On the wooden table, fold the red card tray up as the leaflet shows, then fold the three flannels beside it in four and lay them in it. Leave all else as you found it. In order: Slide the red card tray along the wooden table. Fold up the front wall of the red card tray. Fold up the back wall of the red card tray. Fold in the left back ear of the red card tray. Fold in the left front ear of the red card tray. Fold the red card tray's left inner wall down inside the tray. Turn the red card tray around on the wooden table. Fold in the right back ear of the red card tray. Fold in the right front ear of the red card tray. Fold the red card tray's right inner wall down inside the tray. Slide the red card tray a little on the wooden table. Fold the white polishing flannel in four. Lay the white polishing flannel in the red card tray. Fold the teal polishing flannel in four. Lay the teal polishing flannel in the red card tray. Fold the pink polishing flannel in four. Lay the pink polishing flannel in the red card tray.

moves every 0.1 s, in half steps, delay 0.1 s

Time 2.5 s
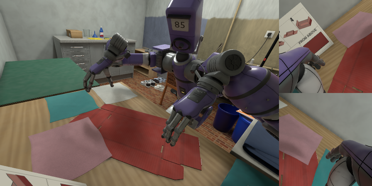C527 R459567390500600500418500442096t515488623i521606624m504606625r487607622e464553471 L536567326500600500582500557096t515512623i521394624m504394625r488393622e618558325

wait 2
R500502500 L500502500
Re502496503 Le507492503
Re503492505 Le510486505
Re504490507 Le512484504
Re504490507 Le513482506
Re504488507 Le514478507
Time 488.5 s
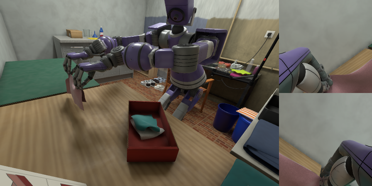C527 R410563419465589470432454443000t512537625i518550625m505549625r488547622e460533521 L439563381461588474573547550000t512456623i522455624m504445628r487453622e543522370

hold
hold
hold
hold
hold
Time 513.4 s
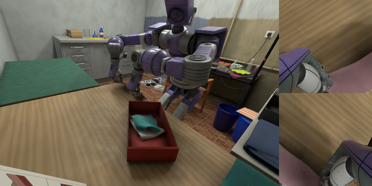C527 R473589461547581535441559445000t512538625i518550625m505547624r488547622e462530534 L504589425543581540565441548000t511456622i521456623m504444628r487453622e553530364

R465506475 L465506475
R465506475 L465506475
R466506477 L465506475498500501500
R466506477 L465506475
R465506475499498503500 L465506475
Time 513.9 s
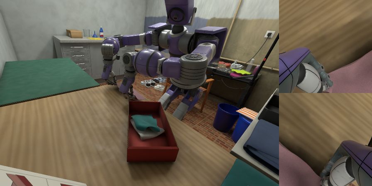C527 R463590454547581535440558445000t512538625i518550625m505547624r488547622e460531527 L494591418543581539565442549000t511456622i521456623m504444628r487453622e551530366

R468506476 L466506477498502501500
R468506476 L466506477
R466506477 L468506476
R465506475 L466506477
R468506476 L466506477e482494512
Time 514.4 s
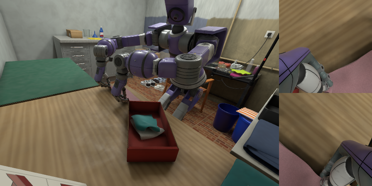C527 R453592447546582535440558444000t512538625i518550625m505547624r488547622e459532518 L483592410543582538566442549000t511456622i521456623m504444628r487453622e546531369

R468506476501500502500 L466506477
R468506476 L469506477
R466506477 L469506477
R467506479 L466506477497500499500
R468506476 L466506477
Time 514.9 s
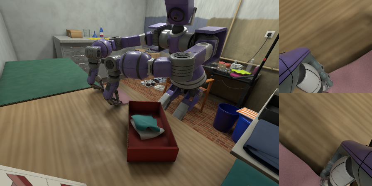C527 R444594441546582536440558445000t512538625i518550625m505547624r488547622e459533510 L475594405544582538566442549000t511456622i521456623m504444628r487453622e542531372

R468506476501498502500e501494461 L466506477
R470506479 L469506477
R480504487 L481504486
hold
R500500500
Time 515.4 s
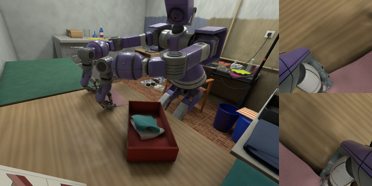C527 R437595436545581537440558445000t512538625i518550625m505547624r488547622e459532501 L468595400544582537565442549000t511456622i521456623m504444628r487453622e536531377

L500500500
hold
R500500500
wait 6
R501498502t505513496i502491497m499504501r499505501 L501498502t505494498i499500500m500505496r499495501
Rt504495499i502510501m499517502r498519502 Lt504513502i501484504m500489499r499485502
R501498502t503478500i503525501m499527502r498530502 L503498501t504530503i502464504m500474500r499470501
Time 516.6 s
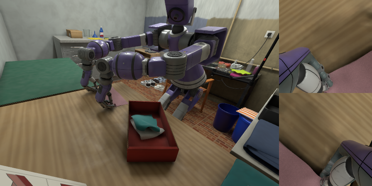C527 R437595436545582537440558445000t512538625i519550625m505547624r488548622e459532501 L468595400544582537566443549000t511455622i521456623m504444628r487452622e537531377

R504498502t502473500i501529500m500529501r499530500 L504498502t504535502i501464501m501479498r500473500
Ri500521499r502517498 Li499475499m500483499r501482498
R501502502i500516499m500516500r501510498 L502504499t500511499i498480498m500484498r501490498
Ri500513499m500514500r502508498 L501506497i498482499m500484499r501493499
R500506500t500499500i500513499m500514500r501507499 L502506499i499482498m500485499
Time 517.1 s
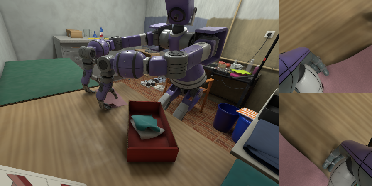C527 R438593437544582536440557444048t515512624i521575625m504575625r487579622e459532502 L469594401543582537566443549049t515489624i521426625m504424625r487421622e537531377

R501506502i500513500m500513501r501506499 Li499483499m500487500
R501506502i501512500m500512501r500504500 L502508499i500484499m500489501
L503508498i500485500
R501506502m500510501r499499501 L503508498i501486500m501492502
R501506502i501510501m500509502r499498501 L503508498i501487501
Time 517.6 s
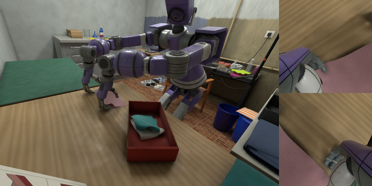C527 R439593437544582536440557444056t515511624i521582624m504582624r488586621e459532503 L469593401543583537566444549059t515490624i520417624m504414623r488416622e538530376

R501506502r500497501 L504508499m500494502
R501506502 L503508501m500496502
R500504500i501507500m500505501r500498500 L502506499i501490500m500498502
R496500498i501506500m500504501 L498502497i501491500m500499501
R491492494i500505500m500503501 L493496493i501493500m500501501
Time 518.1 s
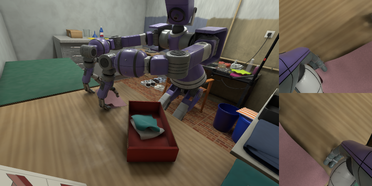C527 R439592438544582536440557444060t515511624i521586626m504587626r488583622e459531504 L470592401543583537566444549063t515490624i521413625m504411626r488416622e538530375

R489484490i500502500m500501501 L489488490m500502500
R486474485i500497500m500496500 L487476487i500497500m500504500
R483468485i500494500m500494499 L483468485i500501500m499505500
R489478490i500494500m500494499 L489478490i500505500m500504499
Li499508500m500503499
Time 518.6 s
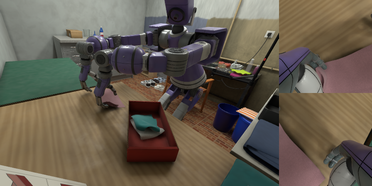C527 R436586435545582537440558444060t515511624i522587626m504586626r487583622e459529500 L467587398544582537566443549064t515490624i522407626m504413626r488416622e536527377

L500500500i499507500
hold
Li500502500
hold
Li500501500
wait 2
R511504502490502511500
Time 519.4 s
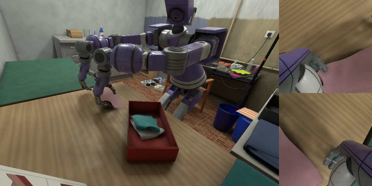C527 R435586435545582537440558444057t515511624i521583626m504582626r487583622e459528500 L466586398544582537566443549058t515490624i521416626m504416625r488416622e536527377

R525508505482504524500
R532508508480504528500
R530508506480502525500e500502559
R529510505480502525500
R530510506480504525500
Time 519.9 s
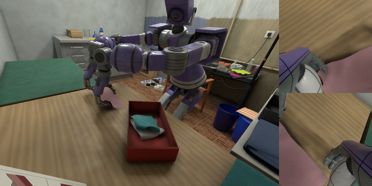C527 R442588436526594521429534439057t515511624i521583626m504582626r487583622e459530517 L466586398544582537566443549058t515490624i521416626m504416625r488416622e536527377

R530510506480504525500
R528510506482502524500
R525516505486502519500
R520522501490502514500
R517524501490502511500
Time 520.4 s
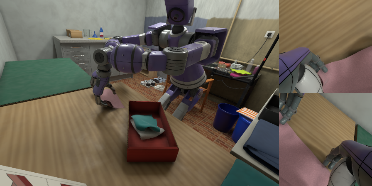C527 R448591437507600506423509437057t515511624i521583626m504582626r487583622e460533525 L466586398544582537566443549058t515490624i521416626m504416625r488416622e536527377

R516522502492502510500
R510516501494502506500
R504510499
R500508500
R500508500
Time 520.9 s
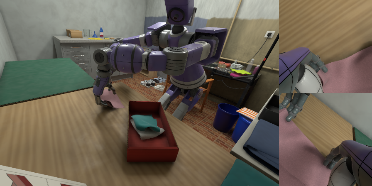C527 R451596436499600499421499438057t515511624i521583626m504582626r487583622e462537527 L466586398544582537566443549058t515490624i521416626m504416625r488416622e536527377

R500508500
R500508500
R501508502
Ri499500500
Rm500501500
Rt500501500
L499500498
Rt501501500 L502500492e501492497
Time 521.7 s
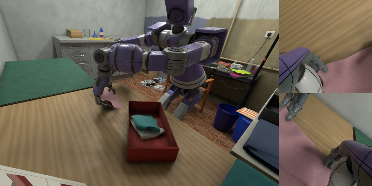C527 R451597436499600499421499438057t515511624i521583626m504582625r487583622e462538527 L466586398544582537566443549058t515490624i521416626m504416625r488416622e536527377

L503502486
Ri500499499 L506502484
L506502484
L505500482
Ri500499500 L506502480m500501500
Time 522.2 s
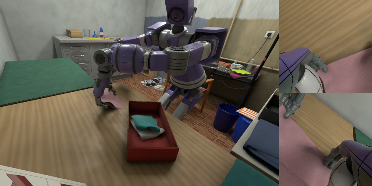C527 R451597436499600499421499438056t515511624i521582625m504583625r487583622e462538527 L467586395544582537566443549058t515490624i522417626m504416625r488416622e537526376

Ri500500501m499500501 L506502480
L506502480
R498508504m499499501 L507502478499500498500i498498499
L509502480
L506502484i499499500
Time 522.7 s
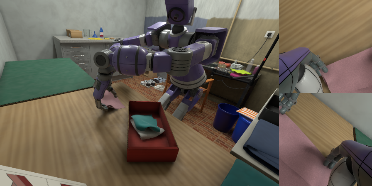C527 R451597436499600499422499438056t515512624i521582626m504583625r487583622e462538527 L469586390544582537566443549058t515490624i521417625m504417625r488416622e539526374

L505502482
Ri500501500m498499501 L506502480
L506502480
Rm498499500 L505500485
hold
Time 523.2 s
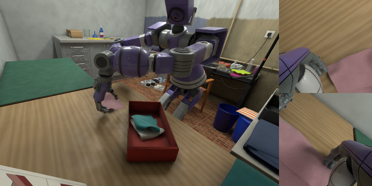C527 R451597436499600499422498438055t516512624i521582626m504582626r487583622e462538527 L471587386544582537566442549058t515490624i521417625m504417625r488416622e541527372

Rt499499501 L498500501i501500500
hold
R499506503 L498500501498502501500t500501500i501499500m500499500r500499500
R499500503502500499500i501500500 L499494506496510505500
R498492504t498498500 L498488511495518510500
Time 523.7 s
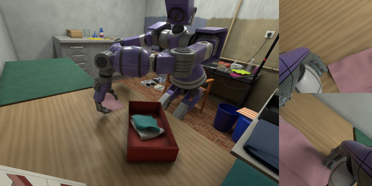C527 R451596436499600499421499438055t516512625i521582626m503582625r487583622e462538527 L471587386544582536566443549058t515490624i521416625m504417625r488416622e541527372

R498482504500498500500t499499499m501500500 L495486515493522512500
R499476503t500502499i500498500m501499500r500496500e496482505 L495484515493524512500
R499478503500498500500t501509499i499494500m501497500r500494500 L497484514493524512500
R497480502500498500500t500501500i499499500m500499500r500499500 L497486514493524512500e511486491
R493478514500492500500t500498500i500502500m500501500r500503500 L497486514493524512500
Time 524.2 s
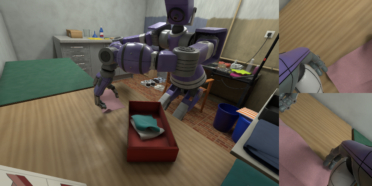C527 R451592437499600499422499437052t515513624i521580626m504581625r487580622e462535528 L470583389541588522581453537059t515490624i521416625m504416625r487416622e543525370

R487476528500486500500 L497486514493524512500
R486476533500484500500 L497484514493524512500
R486474533502484499500 L497486514496524512500
R485474531502484499500 L496492517498526511500
R485476531499484498500 L495498522502528511500
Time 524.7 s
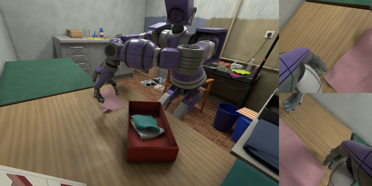C527 R447586444499600500430500428055t515512624i521582626m504582625r487582622e463530537 L469579392534594507592465519059t515490624i521416625m504416625r487416622e546523368

R484476534499484498500 L495500525502530511500
R484476534500486500500 L493500526502530511500
R486484530500488500500 L492500524502528511500
R486492530500488500500 L494500523504530509500
R488496529500488500500 L495500522504530509500
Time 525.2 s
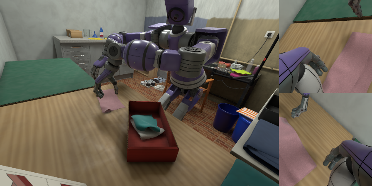C527 R443579453500600500441500419055t515512624i521582626m504582625r487582622e467525548 L467579398525597500596475492060t515491624i521416625m504416625r487416622e547525367

R488496529502488499500 L494500523502528511500e502502499
R488496529502490499500 L494500523502528511500
R488496529500490500500 L494498523502530511500
R486496530500488500500 L495500525502530511500
R487496528500488500500 L495500525504530509500
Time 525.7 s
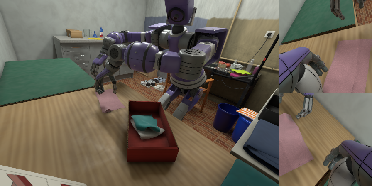C527 R440578461500600500450500413055t515512624i521582626m504582625r487582622e471523554 L465579404515599496592484465060t515491624i521416625m504416625r487416622e547527367

R494498516 L494500523504530509500
L494502520502530511500
R500500500 L495508518503526508500
L495512515505526504500
L497514514504526502500
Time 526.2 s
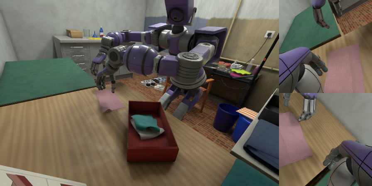C527 R438578465500600500455500411055t515512624i521582626m504582625r487582622e473522557 L463580411505600496580493440060t515491624i521416625m504416625r487416622e547530368

L497514514502526503500
L497514514502526503500
L497516514504526502500
L495516515504528502500
L495516515504528502500e480504518
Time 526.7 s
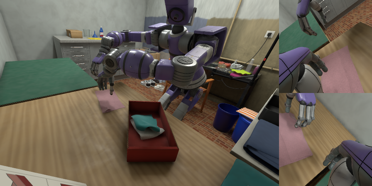C527 R438578465500600500455500411055t515512624i521582626m504582625r487582622e473522557 L461584415501600499560498420060t515491624i521416625m504416625r487416622e543536373

L495516515503526501500e481506519
L496512512501524502500e486510519
L498510508501516502500e493508512
hold
hold
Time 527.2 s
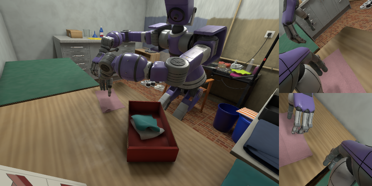C527 R438578465500600500455500411055t515512624i521582626m504582625r487582622e473522557 L460587418499600500543501410060t515491624i521416625m504416625r487416622e539537377

hold
R511504491499488498500t500505500i500495500m500495500r500495500 L510500493500498500500t500494500i500505500m500505500r500505500
R524508482499476498500 L523502487500496500500
R529508479500474500500t500505500i500495500m500495500 L526502485498496501500i500505500m500505500r500505500
R531508478500472500500t500505500m500499500r500498500 L526502485498496501500t500501500i500501500m500501500r500504500
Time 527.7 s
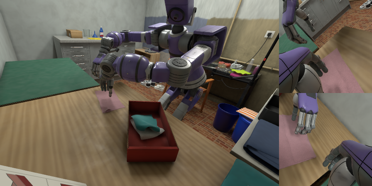C527 R441578463500600500463500407049t515515624i521579626m504578625r487579622e472522556 L463587417499600500544501410052t515487624i521419625m504420625r488419622e542538374

R529508479500472500500t500501500m500499500e489500483 L526502485t500496500i500503500m500501500
R527508480500472500500e489498483 L526502485500496500500t500499500m500502500
R529508479500474500500 L526502485501496502500t500497500
R531510478500472500500 L526502485501496502500t501491499i500506499m500504499
R533514474500470500500 L525502486t500497500i500502500m500501500
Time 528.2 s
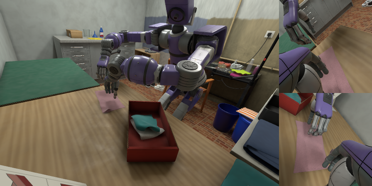C527 R449581457500600500488500401044t515517624i521576626m504576625r487577622e470523552 L470588413498600500547501412046t515484624i521423625m504423625r488423622e550538369

R535518470499468503500 L525502486498498501500t500501500i500499500
R537522469499468503500 L526502485498496501500i500497500
R538522470498468501500 L526502485500496500500
R540522469498466501500 L526502485500496500500
R535520470499468503500 L525502486
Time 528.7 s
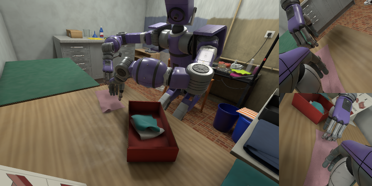C527 R459586449498600499518500402044t515517624i521576626m504576625r487577622e466527544 L477588409497600499550501413044t515483624i521423625m504424625r488423622e558539364

R521512481499482503500 L513502491500498500500
L503500498
hold
R500500500
R502502499 L502502499
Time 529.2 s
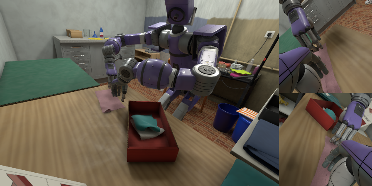C527 R464588445497600498533499405044t515517624i521576626m504576625r487577622e464529540 L480589407497600499552501414044t515483624i521423625m504424625r488423622e562539362

R502512499 L503512498
R502522499 L505522497
R502526499e498504494 L507528496e506506498
R502526499 L505526497
R500522500 L503520498
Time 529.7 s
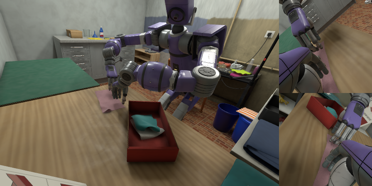C527 R464593444497600498532500405044t515517624i521576626m504576625r487577622e464530539 L482594406497600499552500414044t515483624i521423625m504424625r488423622e563540362

R500516500 L500514500
R501514502 L500514500
R500512500 L500514500
R500508500 L500508500
hold
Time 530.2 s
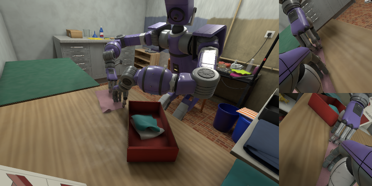C527 R464597444497600498532499405045t515517624i521576626m504576625r487577622e464532538 L482597406497600499552501414044t515483624i521423625m504424625r488423622e563542363

Rt500501500 Li500500501
hold
Rt500503500i500497500m500497500r500497500 Lt500497500i500502500m500502500r500503500
R501508497t500505500i500495500m500495500r500495500 L498506501t500495500i500505500m500505500r500505500
Rm500495500r500495500 L498506504i500505500r500505500
R501508497i500494500m500495500r500495500 L498506504t500496500m500505500r500506500
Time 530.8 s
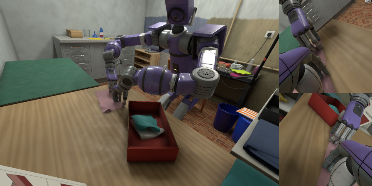C527 R464597444497600498532499405041t514518624i521573626m504573625r487574622e464532538 L482597407496600499552501414039t515481624i521426625m504427625r488426622e563542363

R501508494t501505500i500494500m500495500r500495500 L498506504t500496500i500505500m500505500r500506500
R501508494i500494500m500495500r500495500 L498506504t500496500i500505500m500505500r500506500
R502508496t501505500i500494500m500495500r500495500 L497506502t500496500i500505500m500505500r500506500
R502508496t500505500i500494500m500495500r500495500 L497506502t500496500i500505500m500505500r500506500
R502508496t500506500i500493500m500495500r500495500 L498506504t500496500i500505500m500505500r500506500
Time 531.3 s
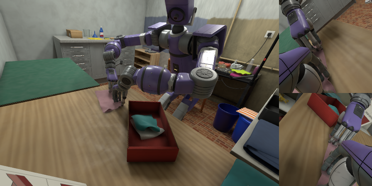C527 R465597442497600498532499405030t515521625i521567626m504566625r487566622e464532537 L481597408496600499552501414028t515476624i521432625m504434625r488435622e562542364

R501508494t500506500i500493500m500495500r500495500 L498506504t500496500i500505500m500505500r500506500
Rt500506500i500493500m500495500r500495500 L498506504t500495500i500505500m500506500r500506500
R501508497t500506500i500492499m500495500r500495500 Lt500495500i500505500m500506500r500506500
R502510496t500506500i500492499m500495500r500495500 L498506501t500495500i500505500m500506500r500506500
R502510496t500506500i500492499m500494500r500495500 L498506504t500495500i500505500m500506499r500506500
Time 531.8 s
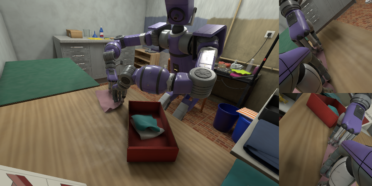C527 R465596441497600498532499405015t514528625i521559626m504558626r487559622e463532536 L480597409496600499552501414015t515470624i521439626m504440626r488444622e561542364

R501508497t501507500i500493500m500494500r500494500 L498506504t500495500i500506500m500507499r500506500
R501510497t501507500i500492499m500494500r500494500 L498506501t500495500i500505500m500506500r500506499
R501510497t501508499i500492498m500494499r500494500 L498506501t500494500i500506500m500506500
R502510499t501505499i500495498r500494500 Lt500494500i500506500m500506500
Rt501512497i499494498 Lt501493499i500506499m500507499r500501500
